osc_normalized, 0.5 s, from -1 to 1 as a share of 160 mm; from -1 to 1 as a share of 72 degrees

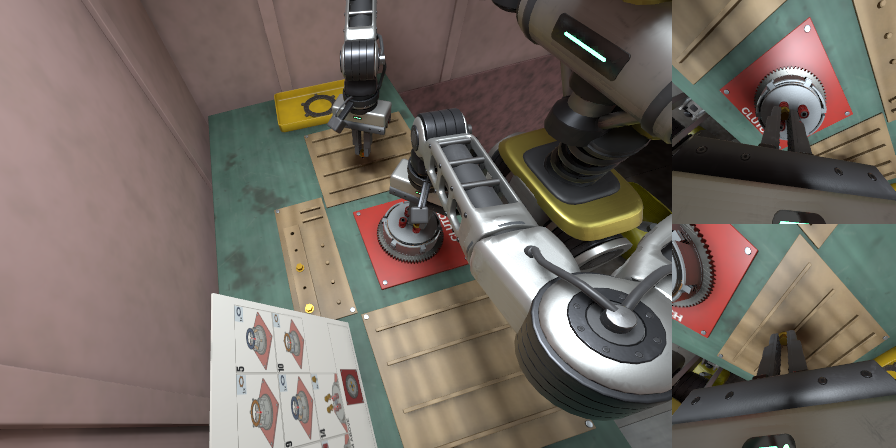R 351 -196 93, 0 0 -100, 80 -60 0, 11. L 310 24 94, 0 0 -100, 68 -73 0, 11. Base. Camera 505 312 599, -7 -54 -84, -96 26 -9

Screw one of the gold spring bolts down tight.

[0.000, 0.000, 0.000, 0.000, 0.000, 0.000, 1.00, 0.000, 0.000, 0.000, 0.000, 0.000, -0.798, 1.00, 0.000, 0.000, 0.000]
